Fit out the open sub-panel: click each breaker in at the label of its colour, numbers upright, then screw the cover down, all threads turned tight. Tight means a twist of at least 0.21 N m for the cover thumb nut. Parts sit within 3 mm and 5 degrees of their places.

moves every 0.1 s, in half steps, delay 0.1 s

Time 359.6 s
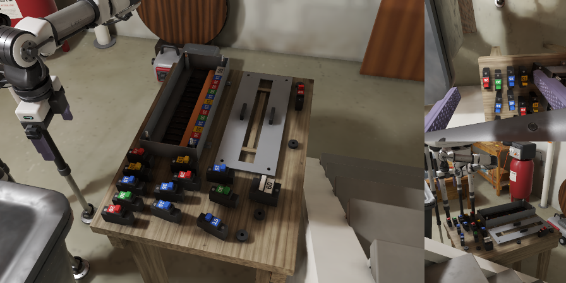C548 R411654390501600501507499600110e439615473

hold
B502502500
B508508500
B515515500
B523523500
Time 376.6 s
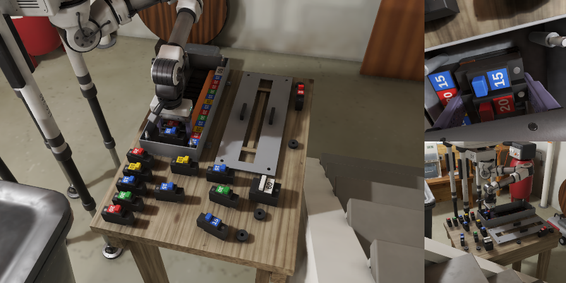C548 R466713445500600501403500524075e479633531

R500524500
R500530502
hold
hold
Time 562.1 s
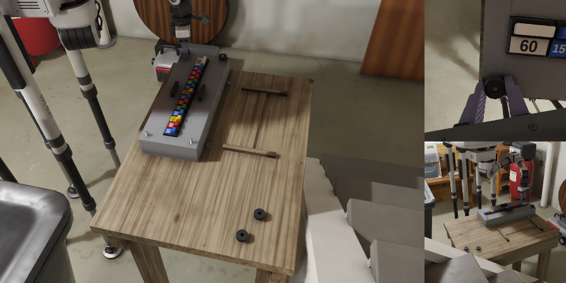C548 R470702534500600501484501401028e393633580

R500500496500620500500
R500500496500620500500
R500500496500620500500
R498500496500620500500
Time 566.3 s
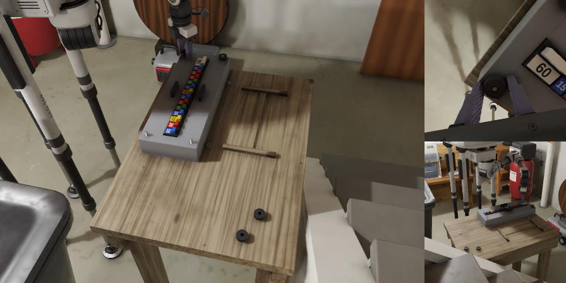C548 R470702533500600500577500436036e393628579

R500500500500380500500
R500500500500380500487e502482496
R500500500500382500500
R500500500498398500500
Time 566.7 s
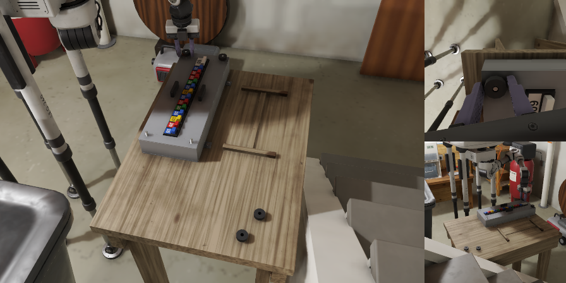C548 R470702533500600501600500509036e394625578

R500500500498480500500
R498500500500570500500
R496500500502612500500
R498500500502620500500
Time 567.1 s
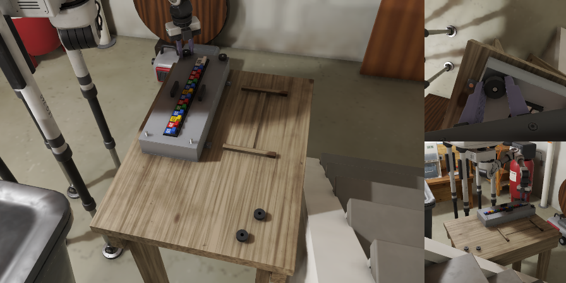C548 R470702533501600500599499516029e394625578

R498500500502622500500e499526506
R498500500502622500500
R498500500500620500500
R500500500500620500500
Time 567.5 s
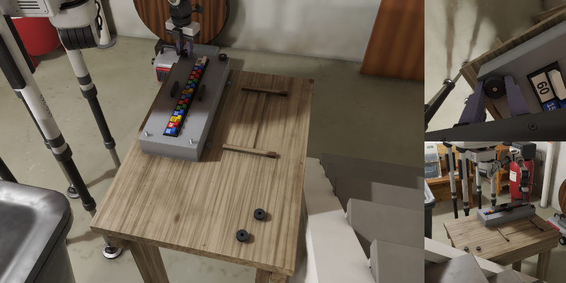C548 R470703533501600500574500432029e393630579

R500500498502620500500
R500500498502620500500
R500500498502620500500
R500500498502620500500e504520502
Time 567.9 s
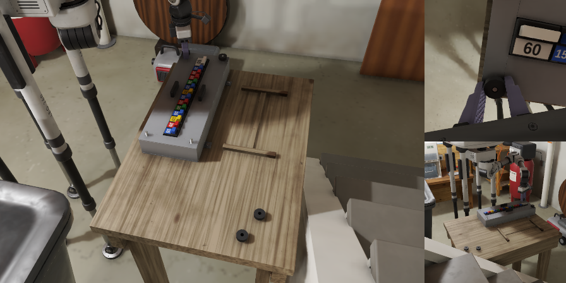C548 R470703534501600500493500400029e393633580

R500500496500620500500
R500500496500620500500
R501500494500620500500
R501500494500620500500
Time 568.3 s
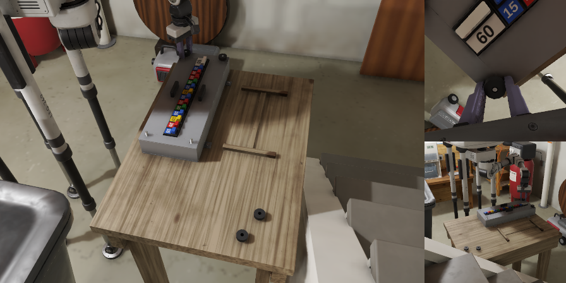C548 R470703534500600500418501443029e393636581

R499500494500622500500
R499500494500622500500
R499500494500620500500
R497500494500620500500
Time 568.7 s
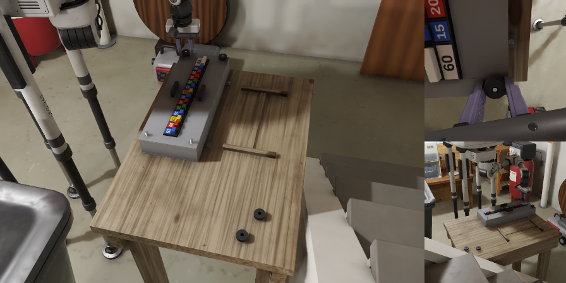C548 R470703534500600501404500529029e393639581

R497500494500620500500
R497500494500612502500e502516502
R496500496500572502500
hold
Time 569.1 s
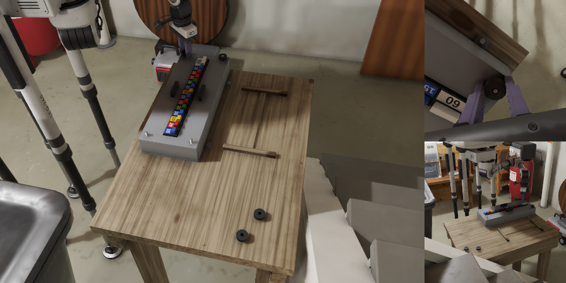C548 R469703533500600501457499590028e393641581

hold
hold
R502500498500546498500
R502500498500584500500
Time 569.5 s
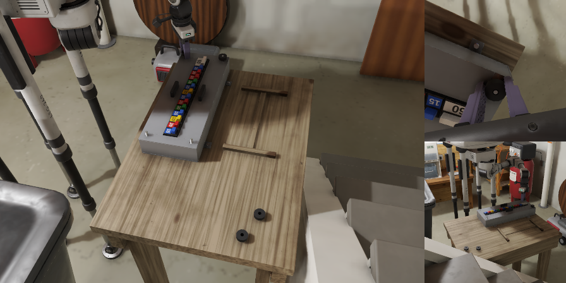C548 R469703534500600501465499594027e393642581

R502500498500564500500
hold
hold
hold
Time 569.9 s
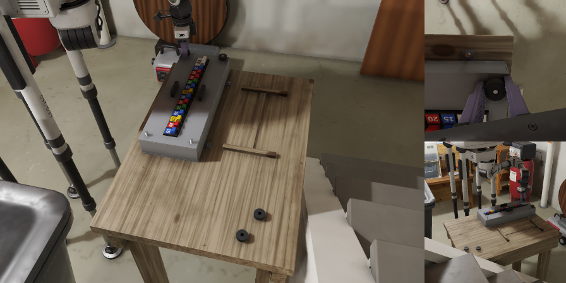C548 R470703534500600501501499600028e393642581

R500500500500500500500
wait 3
R500500498500500500511
R500502496500502500500
hold
hold
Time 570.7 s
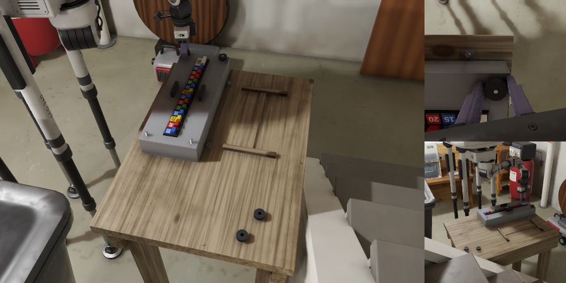C548 R470703534500600501501499600039e393642581

R500498498
R500484498
R503468494500498500500
R508454479498488500500
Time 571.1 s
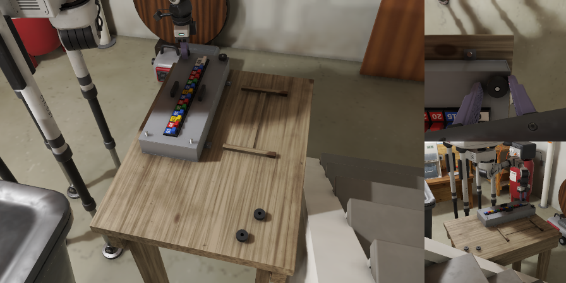C548 R470700533500600501501499600039e394641581

R517456454498474500500
R527474421500456500500
R536492395500442500500
R539500386500436500500
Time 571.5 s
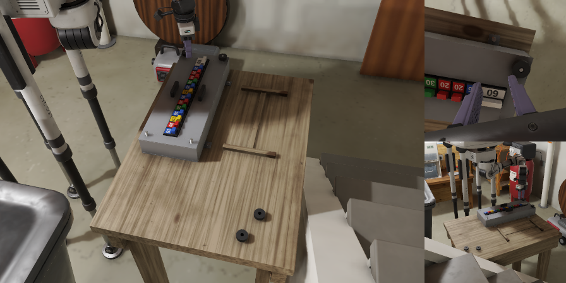C548 R474693520500600501477499597039e404635580

R540502384500434500503
R540500382498432500500
R540500382498432500500
R541500384498434500500
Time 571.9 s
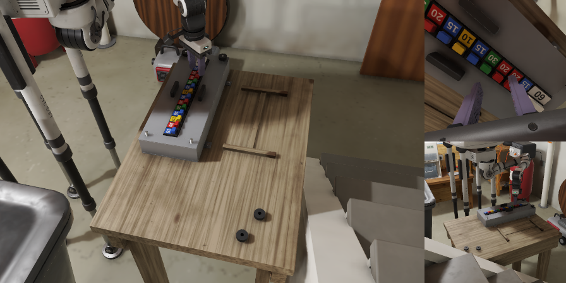C548 R484693492500600501429499570042e439626569

R541500384498434500500
R540500384500432498500
R540500382500432498500
R542500382498434500500
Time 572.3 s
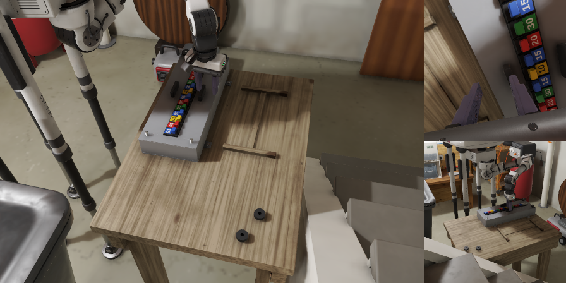C548 R492693466500600502404500527042e462620549

R541500384498434500500e578506402
R541500386498434498500e574528402
R541500384498434498500
R541500384498432500500
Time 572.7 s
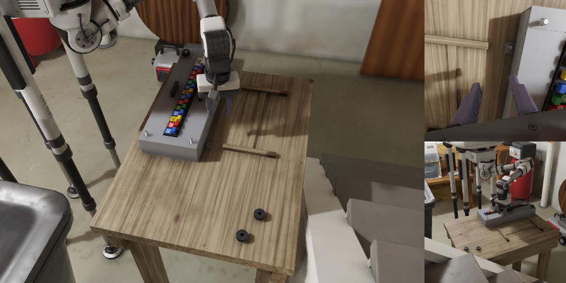C548 R500693444500600501401500484042e475622532

R541500384500432498503
R541500384500434498500
R541500384498434498500
R541500386498434498500
